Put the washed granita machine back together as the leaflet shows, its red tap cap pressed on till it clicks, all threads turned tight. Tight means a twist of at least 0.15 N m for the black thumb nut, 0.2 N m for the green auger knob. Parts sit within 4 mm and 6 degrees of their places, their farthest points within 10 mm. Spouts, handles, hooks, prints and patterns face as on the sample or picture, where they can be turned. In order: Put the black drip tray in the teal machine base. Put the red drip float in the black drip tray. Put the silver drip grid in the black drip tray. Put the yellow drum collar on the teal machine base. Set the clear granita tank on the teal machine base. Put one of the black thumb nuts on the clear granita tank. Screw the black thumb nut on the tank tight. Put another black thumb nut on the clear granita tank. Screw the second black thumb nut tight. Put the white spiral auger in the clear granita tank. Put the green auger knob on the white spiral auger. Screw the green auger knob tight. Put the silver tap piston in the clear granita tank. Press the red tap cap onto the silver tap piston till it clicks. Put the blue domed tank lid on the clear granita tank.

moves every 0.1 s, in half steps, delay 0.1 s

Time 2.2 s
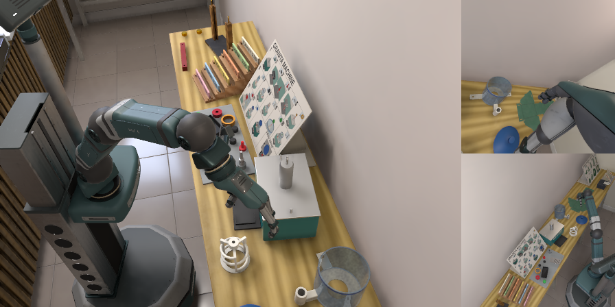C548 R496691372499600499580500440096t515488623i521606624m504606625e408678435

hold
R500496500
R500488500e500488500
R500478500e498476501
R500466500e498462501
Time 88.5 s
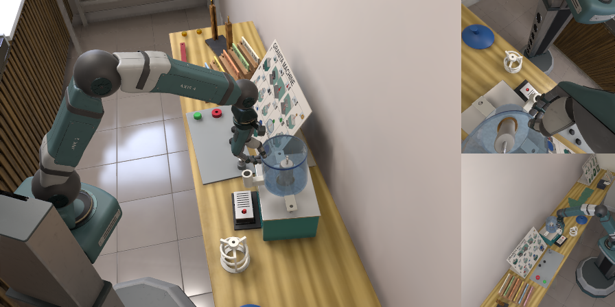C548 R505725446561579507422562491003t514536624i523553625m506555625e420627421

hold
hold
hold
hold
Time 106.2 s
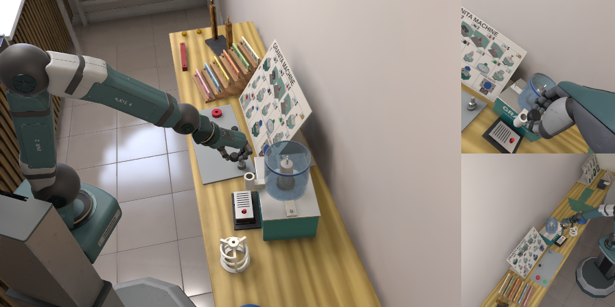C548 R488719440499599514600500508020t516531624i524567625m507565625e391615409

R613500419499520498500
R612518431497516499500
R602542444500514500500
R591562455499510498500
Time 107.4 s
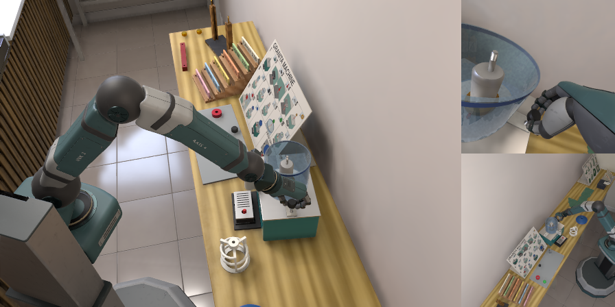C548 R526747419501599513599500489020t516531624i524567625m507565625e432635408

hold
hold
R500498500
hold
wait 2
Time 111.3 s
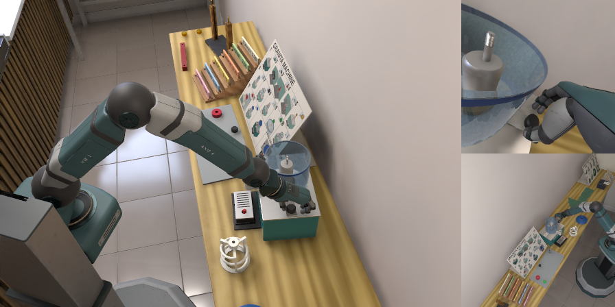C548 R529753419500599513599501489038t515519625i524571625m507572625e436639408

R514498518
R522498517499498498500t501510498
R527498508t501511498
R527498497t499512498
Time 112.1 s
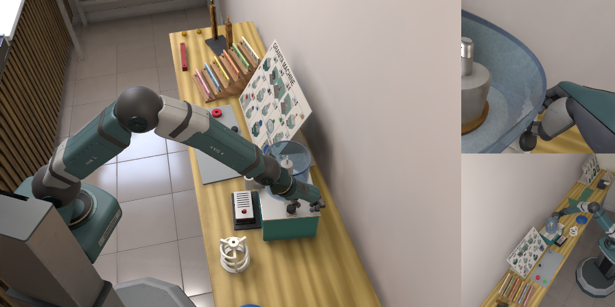C548 R536752419500599513599501489025t518532622i524571625m507572625e440643409

R490502481500504500500t495495501
R482500484t497493502
R476500490t499491502
R474500500t500490502
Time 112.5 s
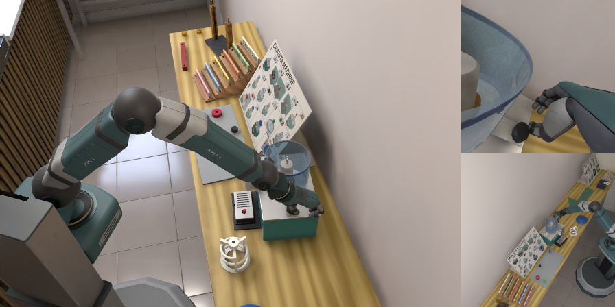C548 R533752415501599512599501487027t511530623i524571625m507572625e438641407

R476500510t502490502
R482500519500498500500t504491502
R489500524500496500500t507494501
R503500527500496500500t507497501
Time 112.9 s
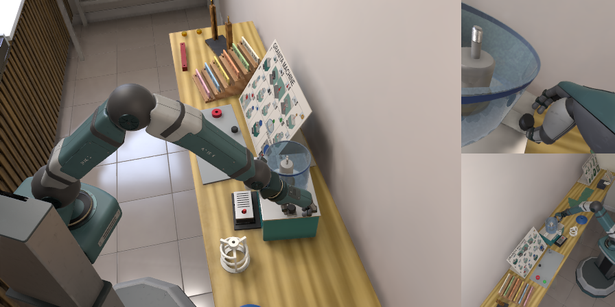C548 R529752417501599513599501488037t510519625i524571625m507572625e437639407

R511500526500496500500t506500500
R519500518t505503500
R524500510500498500500t504505499
R525500498500500500500t502507499
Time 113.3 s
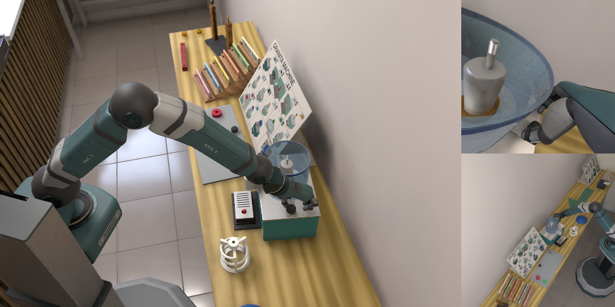C548 R531753422500599513600501491042t517515625i524571625m507572625e438640409

R524498490t499508499
R517498480500504500500t496509499
R511500474500504500500t493508499
R498500470500504500500
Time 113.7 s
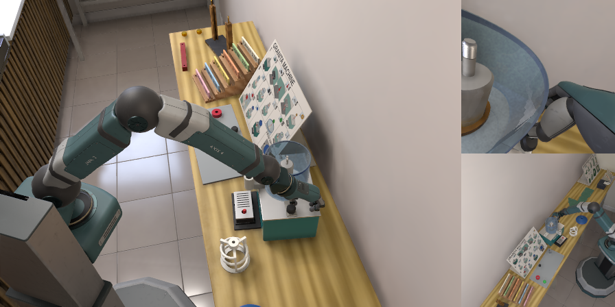C548 R536752420500599513599501489032t524525624i524571625m507572625e440643409

R487500475500504500500t490499500
R478500483t492495501
R473500492t493492501
R472502501t496490502
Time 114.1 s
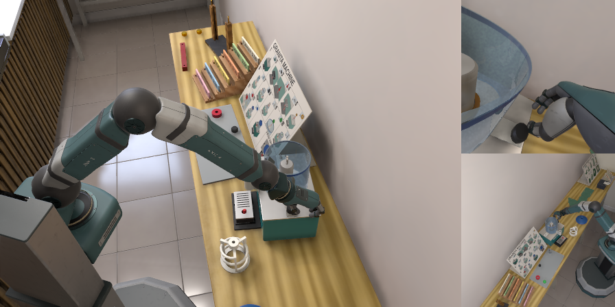C548 R534752415501599513599501486026t513531623i524571625m507572625e439642407

R474502511500498500500t499489502
R482502519500496500500t502490502
R488502523500496500500t506492501
R494502518t508495501
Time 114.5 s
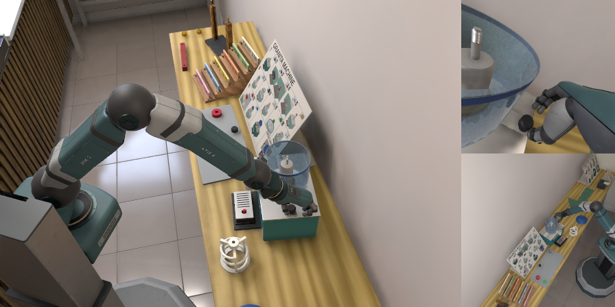C548 R529752417501599513599501488037t508520624i524571625m507572625e437639407

Rt508499500
Rt506502500
Rt504504500
Rt503505500
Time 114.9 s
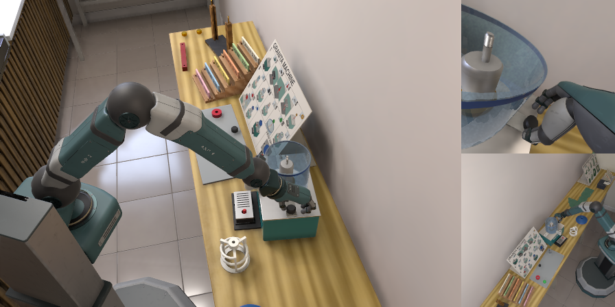C548 R529752419501599513599501489041t515516625i524571625m507572625e437639408

Rt502506500
Rt502506499
Rt501507499
R503500501t501508499
R508500508500498500500t501508499
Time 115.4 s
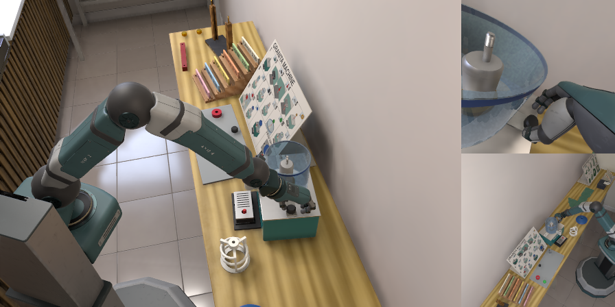C548 R529753419501599513599501489039t516518625i524571625m507572625e436639408

R513498516500496500500t501509499
R520498517t501510499
R525500509t500510499
R527500497t498511498
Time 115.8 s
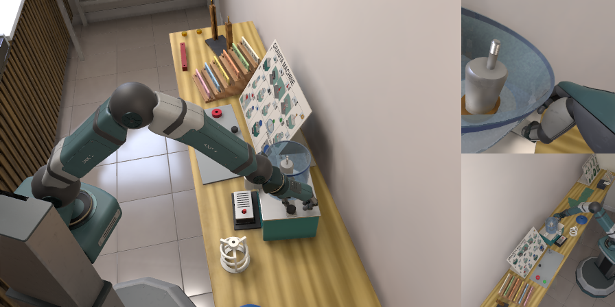C548 R532753422500599513600501491036t520521625i524571625m507572625e438641409

R525498487500502500500t495509498
R517500480t493506499
R509500475500504500500t492502500
R497500473500504500500t493498500
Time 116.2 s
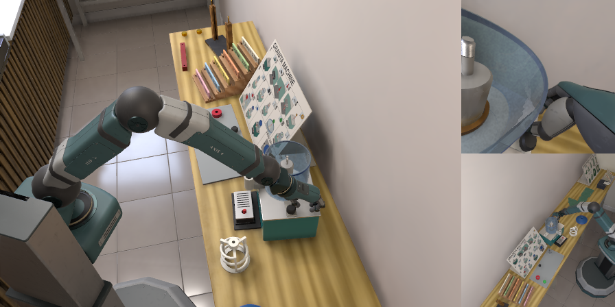C548 R536752419500599513599501489026t518531623i524571625m507572625e440643409

R489500479500504500500t495495501
R482500484t497493501
R476500490t499491501
R473500498t500489501
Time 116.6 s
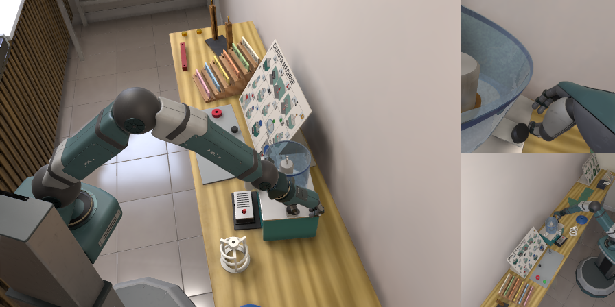C548 R534752415501599513599501487026t512531623i524571625m507572625e439642407

R475500508t502488502
R480502519500496500500t504488502
R487504525t506488502
R493504520t508490502
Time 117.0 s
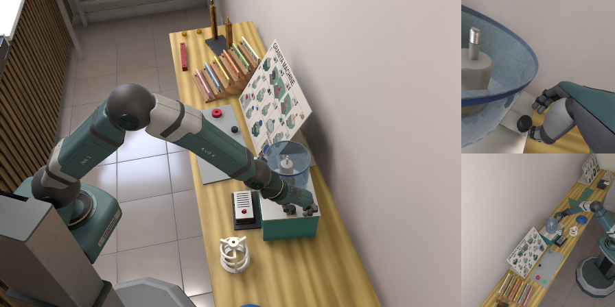C548 R529752417501599512599500488034t508523623i524571625m507572625e437639407

Rt509494501
R501502502500500500500t507499501
Rt503503500
Rt499506500
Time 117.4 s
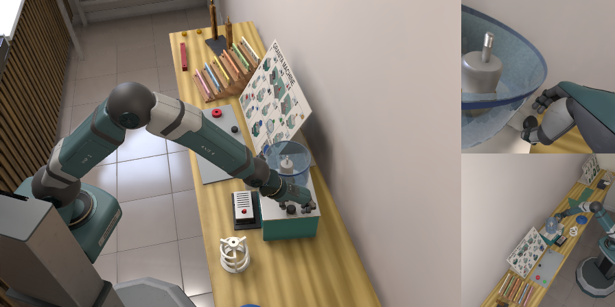C548 R529752419501599513599501489042t518515625i524571625m507572625e436639408

Rt497507499
Rt497507499
Rt497507499
Rt498508499
R493500499t498508499
R485498500t498504499i500495500m500495500
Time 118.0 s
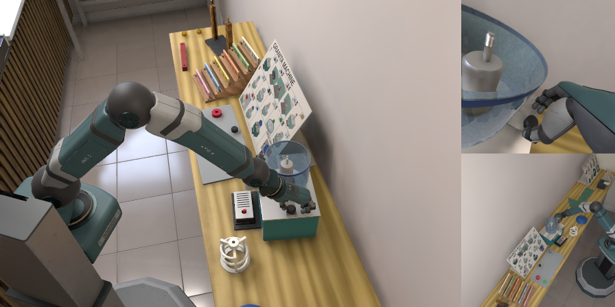C548 R529753419501599513599501489038t516518625i524571625m507572625e436639408

R486488502t499501499
R494476502499498503500t500498500m500495500
R501458502499498507500t501505500i499500500m500500499
R503444501498498510500t500504500i500499500m500499500
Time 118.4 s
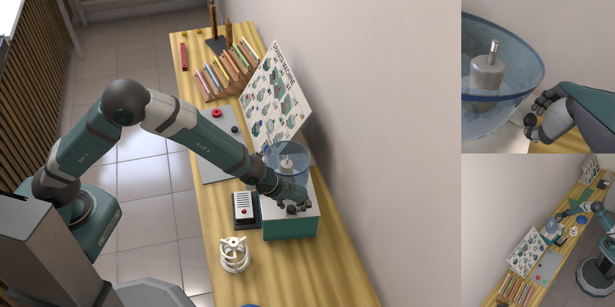C548 R527749419500599512599502490031t515521624i524567625m507567625e434637408

R504438500498498516500t500505500
R507438501498498520500t500501500i500499500m499500500
R510448502497496528500t501507499i499496499m499497499
R509460501495494535500t500502500i500499500m500499500
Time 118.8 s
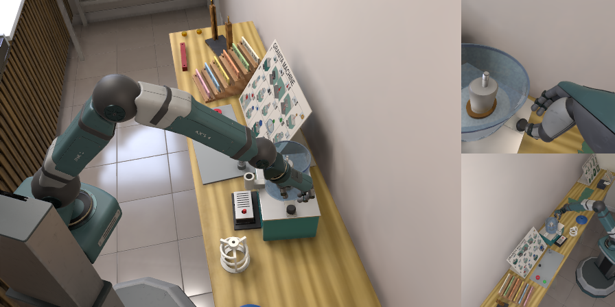C548 R527737419488599511599513491026t515526624i524566625m506567625e431634408

R511478500494494537500t500505499i500498499m500497499
R511496500497494538500t500498501i500502501m500501501
R510518502496494536500t500499501
R507534501497494534500
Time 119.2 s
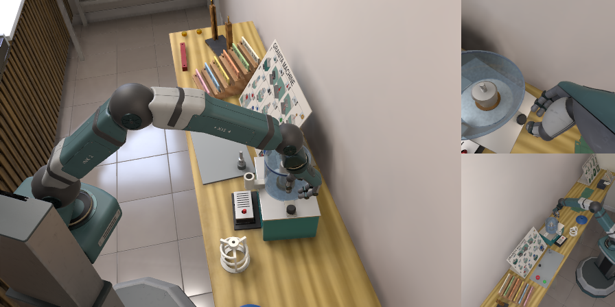C548 R529734419459591506591541495023t515528624i524566625m506565625e440643409

R505548502497496529500
R504556500498496525500
R504562500499498518500
R504562500499498513500t500506500i500494500m500495500
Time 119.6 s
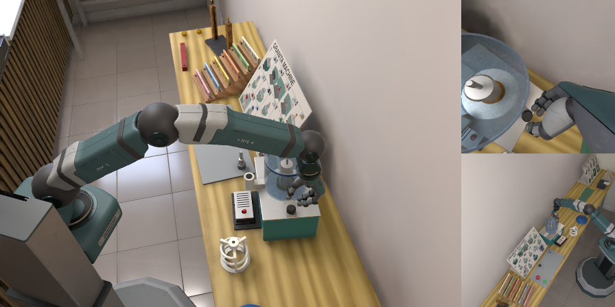C548 R529744419443582503582557496023t515528625i523566626m506566625e450658409

R502550499
R500534500499500503500t500506500i500493500m500495500
R499518498500504500500t500506500i500493500m500495500
R499508498500512500500t500505500i500499500m500499500
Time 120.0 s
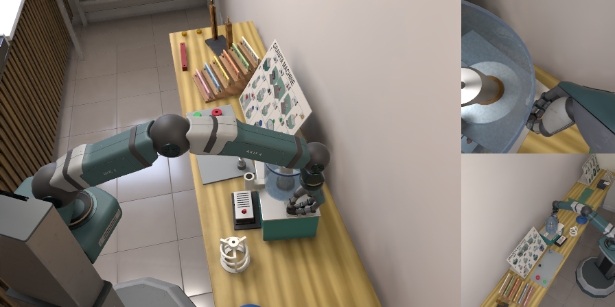C548 R529752419440580503580560496012t515534625i524560626m506561625e453664410

R497504493500540500500t500503499i500498499m500499499
R493502488500572500500t500508497i499497498m500497498
R489502485500598500500t501507497
R487502484500612500500
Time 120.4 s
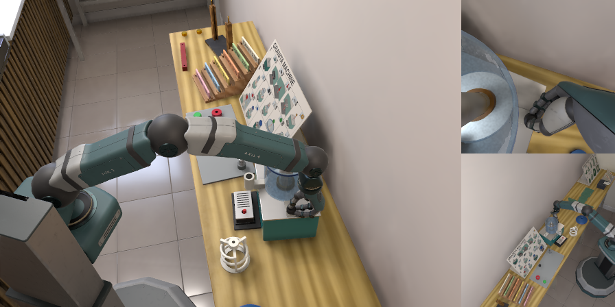C548 R529752418445580524574560469009t514535624i524558625m506561625e452662408

R482502484500618500500
R477504486501620502500
R475502493501620502500m500497499
R475502498501618502500
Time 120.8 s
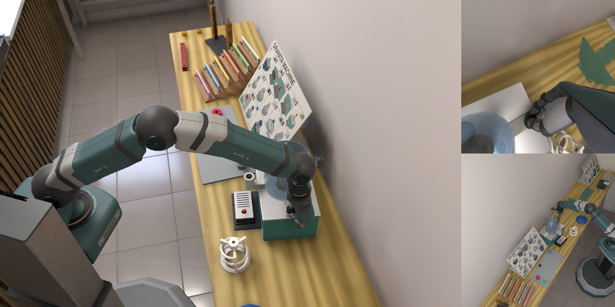C548 R528752417481580557527560425007t515536624i523557625m506560625e448654406

R476504504500618500500
R475504508500618500500
R479504511501612502500
R484504513501600502500t499504499
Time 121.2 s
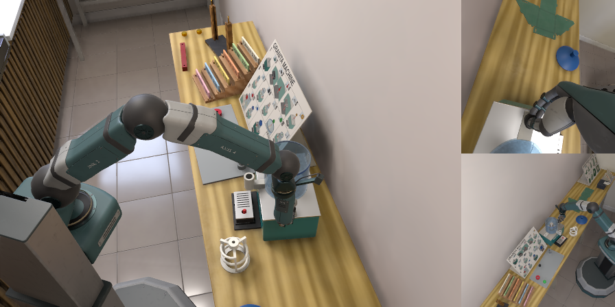C548 R525752416529580553463561430007t515537624i523556625m507561625e443646407

R489504511501562502500
R495502509501526502500
hold
R500504504500500500500
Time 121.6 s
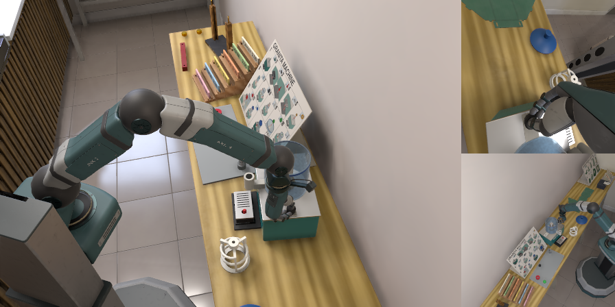C548 R524752417546580539439560449007t515537624i523556625m507561625e441644409

hold
hold
R500502504t500503499i500499500
R500498504t500501500m500499500
R500490504500498500500t500499500i500501500m500501500
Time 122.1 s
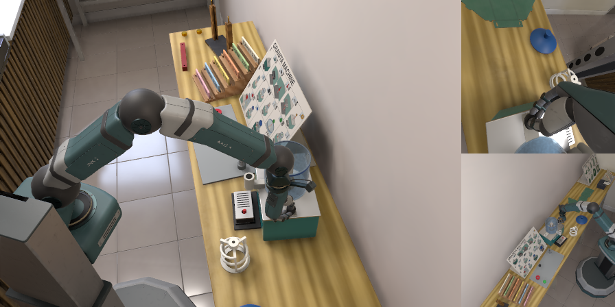C548 R524752417546580539439561448007t515537624i523557625m507561625e441644409

R500478504499494498500t500496500i500503500m500503500
R501458502499480494500t500494500i500505499m500505499
R502442499500462489500t500488501i500511500m500510500
R505438496498440486500m500506500
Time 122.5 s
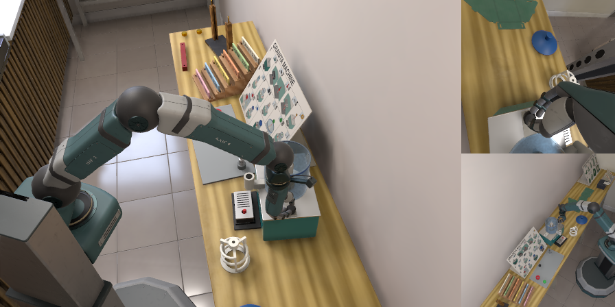C548 R524748418545579542444561445013t515534624i523560625m507564625e439642409

R505446496494424481500
R507456497491412478500t500496500
R508466499485406476500
R509476501481404476500
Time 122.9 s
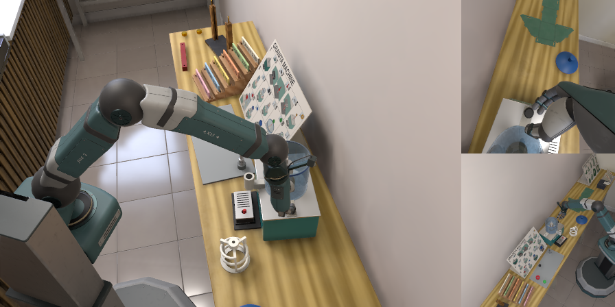C548 R525736418529576558486563424031t515525625i524570625m507570625e433635407

R508484503476404475500
R507492506472404475500
R506498508468406477500
R504506509466408475500
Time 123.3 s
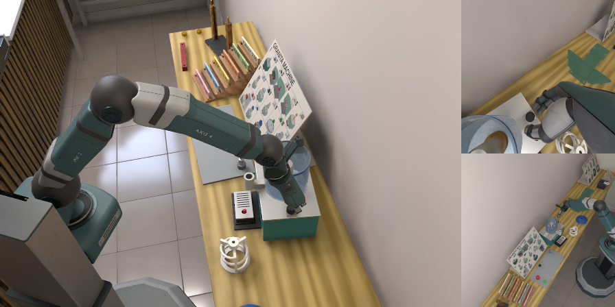C548 R526733418502583556550548427032t515524624i524570625m507570625e430633406

R504512509463410474500
R502522510459412476500
R501530513458414477500
R498540512458420477500
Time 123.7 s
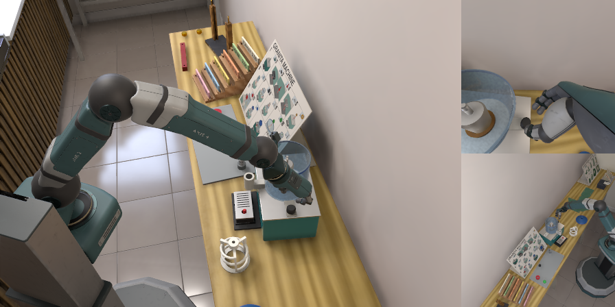C548 R526736418490595528592520466032t515523624i524570625m507570625e429632407

R498548512458428479500
R498556510464440481500
R499560507472454486500
R498550505483474492500
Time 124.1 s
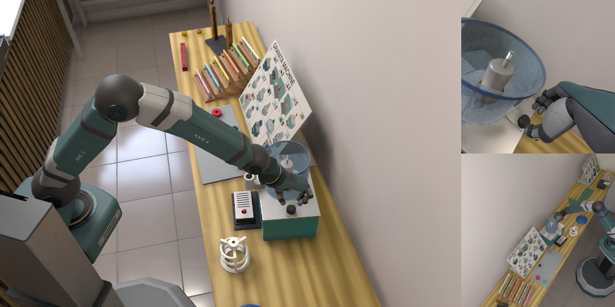C548 R526745419499600495599502514032t515523624i524570625m507570625e432635409

R499534503492488497500t500506500i500495500m500495500
R498518501
R498508501i500495500m500495500
Rt500504500i500494500
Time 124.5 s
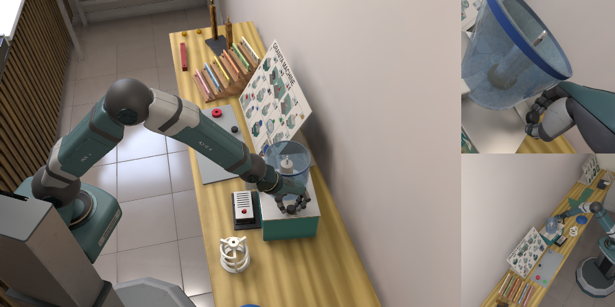C548 R526753419503599487597500526025t515527624i524567626m507567625e435638410

Rt501506499i500496499m500497499
R500502500t502520494i499490497m499490496
Rt504533486i497484494m499484493
Rt504533485i497484494m499483493
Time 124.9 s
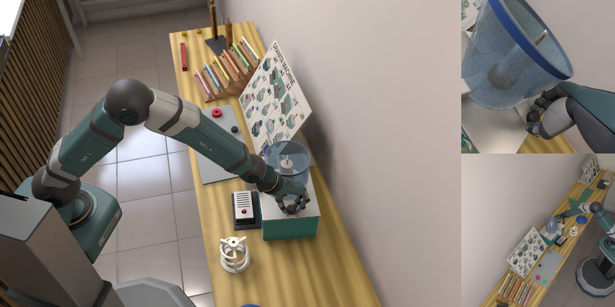C548 R526753420503599487597500526020t515530624i524564625m506565625e436638410

Rt503526490i498487496m499486495
hold
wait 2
R501500497512516502500
R502500495523532503500
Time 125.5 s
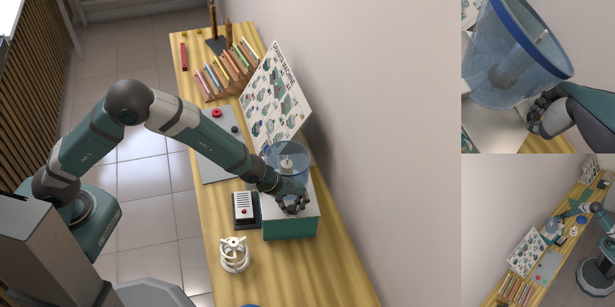C548 R526754420503599488597500525018t515531624i524563625m505564625e436638410

R502500495528540503500t503527489i497487495m500486494
R501500493527538502500t505531487i497485495m500484493
R502500495518526501500t507534485i497483494m500483492
Rt508535483i497483493m500482492
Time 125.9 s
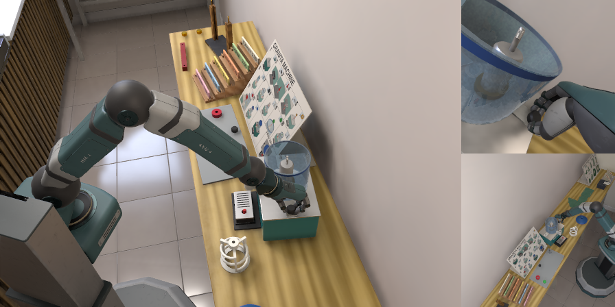C548 R526754420501600504600499502018t512531624i524563625m506564625e436638409

hold
Rt509536483
hold
hold
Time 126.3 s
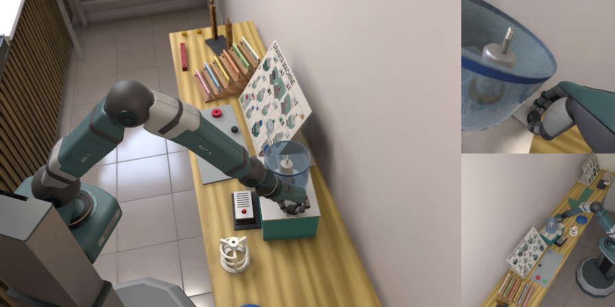C548 R526754419501600507600500497017t512531624i525562625m507564625e436638409

R499500498508510499500
R500500496514520498500
R500500496511516500500
hold
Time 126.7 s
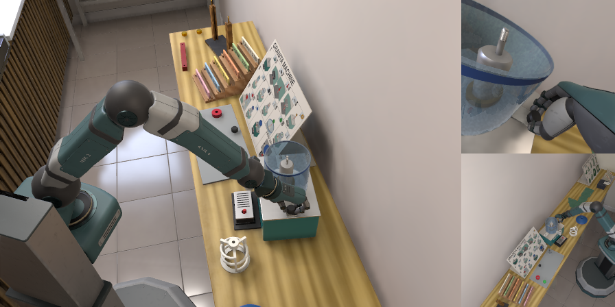C548 R526754419502599512600499490017t512531624i525562625m507564625e436638408

hold
Rt510536483i496483493
hold
hold
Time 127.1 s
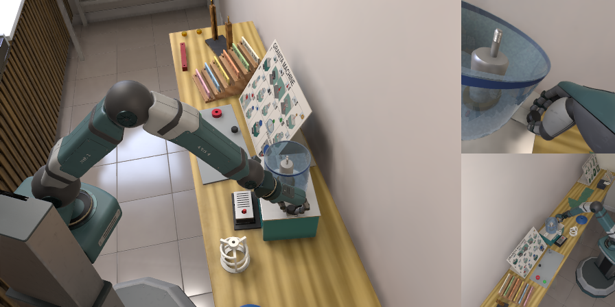C548 R526754419502599514599500488017t513531624i525562625m507564625e436638408

R499500498513516499500
R498500496523530497500
R498500496518524497500
hold
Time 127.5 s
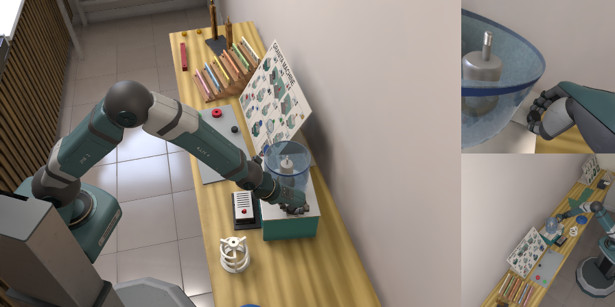C548 R526754419505598521598500478017t513531624i526562625m507564625e435638408

Rt511536483i495482493
R499498498502502499500
hold
hold
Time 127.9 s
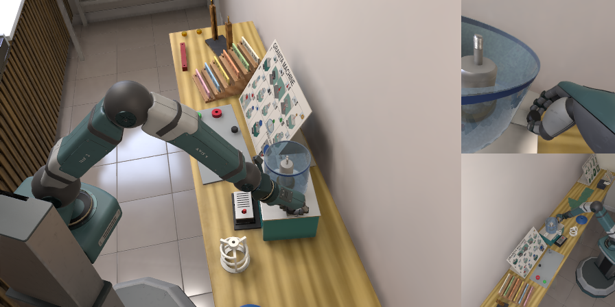C548 R526754419507597524597500474018t514531624i525563625m507564624e435638408

Rt508528489i496485495m498487495
Rt503510497i499495498m499495498
Rt500499500i500501500m500501500
Rt500497500i501503500m501503500
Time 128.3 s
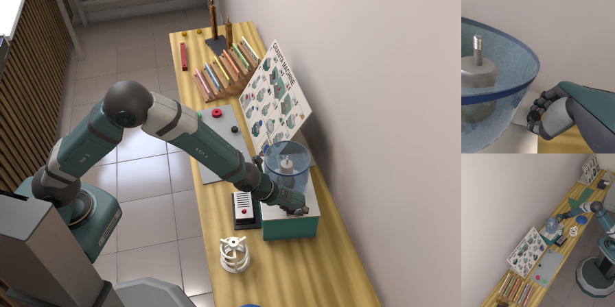C548 R526754419507597524596500474018t514531624i525563626m506564624e435638408

Rt500495500i500505500m501505500
R500498500t501493500i499507500m501508501
Ri498505499m500507501
Rt501497500m499501500
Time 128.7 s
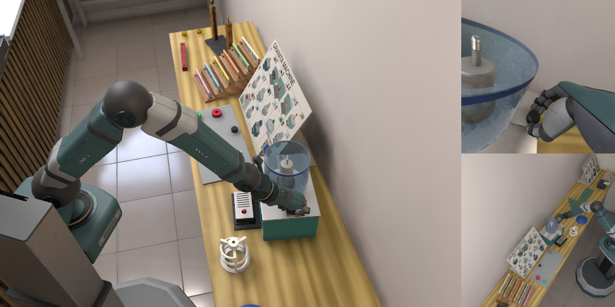C548 R526753419507597524596500473028t514526624i525568626m507569625e435638408

Ri499500500m499498500
hold
R500498500
R500488500i500499500
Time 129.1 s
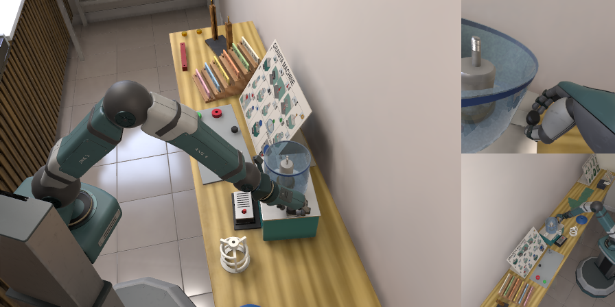C548 R526753419507597524596500473033t515523624i524571625m506571625e435638408

R500476500498498501500
R500456500496494500500
R501438502493492499500
R499430503487484501500
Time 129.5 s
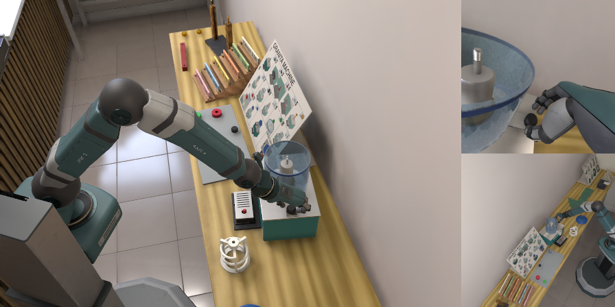C548 R526748419506597523597500475033t515523624i524570626m506570625e433635407

R500434504481474502500
R501456508468458501500
R502488510459444500500
R501526508463450500500
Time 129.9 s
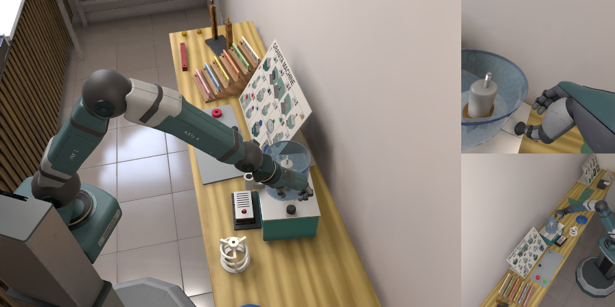C548 R526736419503600506600497499033t515523624i524570625m506570625e427630408

R500556504474464500500
R499570503483478501500
R499568503489486500500
R499552503496492500500
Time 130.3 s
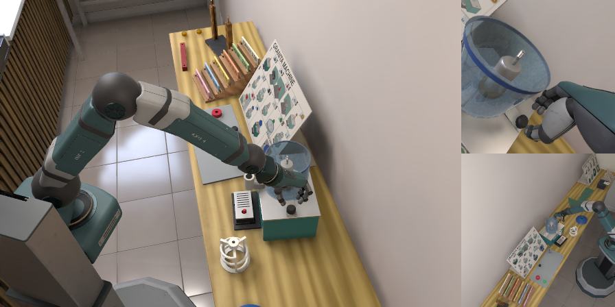C548 R526747419503599489597500524033t515523624i524570625m506570625e433636409

R501536502t500504500i500495500m500495500
R500518500
R500508500500500500500i500495500m500495500
Rt500503500i500494500m500495500
